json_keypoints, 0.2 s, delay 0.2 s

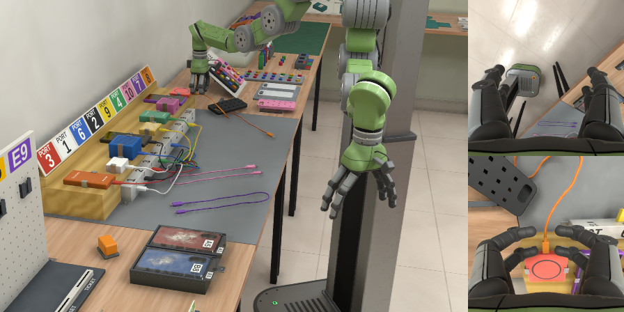R 293 -708 97, 0 1 -100, 48 87 0, 25, tips 18 -21 130, 18 21 131, -18 21 131, -18 -21 131. L 249 576 256, 0 0 -100, 100 10 0, 126, tips 18 74 147, 18 -74 147, -18 -74 147, -18 74 147. Base. Camera 865 1636 893, -27 -87 -41, -96 28 3
{"right": {"points": [293.9, -709.3, 217.1, 282.3, -728.3, 97.0, 304.3, -688.6, 97.1], "thumb": [18.2, -20.7, 130.4], "index": [18.4, 20.7, 130.6], "middle": [-18.4, 20.8, 130.6], "ring": [-18.4, -20.6, 130.7]}, "left": {"points": [249.2, 576.2, 376.0, 321.9, 583.7, 256.0, 176.6, 569.1, 256.0], "thumb": [18.4, 74.0, 146.6], "index": [18.4, -74.1, 146.5], "middle": [-18.4, -74.1, 146.5], "ring": [-18.4, 74.1, 146.5]}, "base": [0.0, 0.0, 0.000]}

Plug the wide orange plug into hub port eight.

{"right": {"points": [235.2, -674.9, 242.2, 224.4, -694.7, 122.2, 243.1, -652.9, 122.3], "thumb": [18.2, -21.1, 130.4], "index": [18.4, 21.1, 130.5], "middle": [-18.4, 21.3, 130.5]}, "left": {"points": [249.5, 576.5, 375.9, 322.3, 583.7, 255.9, 176.9, 569.2, 255.8]}, "base": [0.2, -0.1, 0.000]}
